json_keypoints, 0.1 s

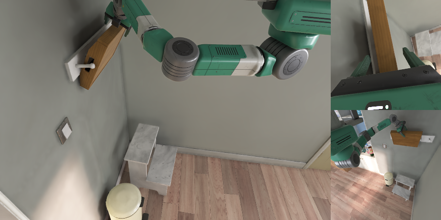R 650 -253 1456, 40 -56 -72, -87 0 -49, 91. Base. Camera 333 666 1785, 5 -75 -66, -99 -11 6
{"arm": {"points": [601.9, -185.4, 1543.4, 698.7, -252.6, 1483.4, 601.6, -252.5, 1429.5]}, "base": [0.0, 0.0, 0.000]}

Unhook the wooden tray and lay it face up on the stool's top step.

{"arm": {"points": [607.5, -193.4, 1532.2, 704.7, -260.3, 1472.6, 607.9, -260.5, 1418.3]}, "base": [-0.2, 0.0, 0.000]}
